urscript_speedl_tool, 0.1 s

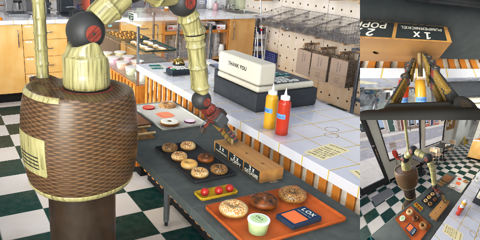R 263 754 1969, 56 73 39, -57 0 82, 22. Base. Camera 1674, 1 33 95, 100 -4 0

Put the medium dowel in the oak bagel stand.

speedl(in_tool([0.000, 0.000, 0.000, 0.00, 0.00, 0.00]), a=5)
rq_move(206)
set_base([0.000, 0.000, 0.00])
